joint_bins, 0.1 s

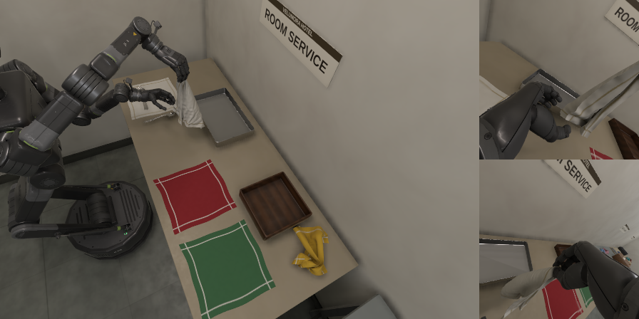R joints 126 -4 -117 51 87 -89 88, 623 -42 1208, 13 -11 -98, 75 -63 17, 0, tips 17 49 120, 23 59 126, 3 53 124, -13 51 122, -28 53 109. L joints 20 8 -19 112 7 -52 86, 561 54 989, 51 -79 -34, -84 -55 1, 52, tips 15 -13 124, 21 -80 125, 4 -80 125, -13 -81 122, -28 -82 110. Torso joints 307. Base. Camera 403 -901 1875, 31 47 -82, 89 -45 8

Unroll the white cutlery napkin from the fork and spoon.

128 128 128 128 128 128 128 0 128 128 128 128 128 128 128 128 128 128 128 128 128 128 128 131 129 123 125 123 128 136 128 128 131 128 128 128 128 128 128 128 128 128 128 128 128 128 128 128 128 128
